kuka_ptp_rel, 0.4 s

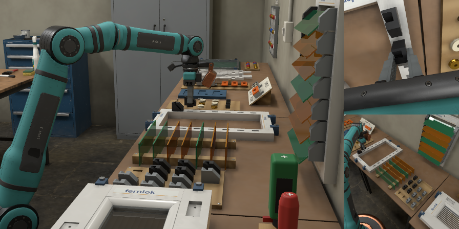R joints -29 17 82 0 81 46, 731 374 78, 0 0 -100, 30 96 0, 21. Base. Camera 393 -1343 483, 14 96 -26, 99 -15 -1

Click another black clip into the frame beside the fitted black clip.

PTP_REL {A1 0.07, A2 -0.14, A3 0.18, A4 0.00, A5 -0.03, A6 -0.07}
GRIP(0.0)
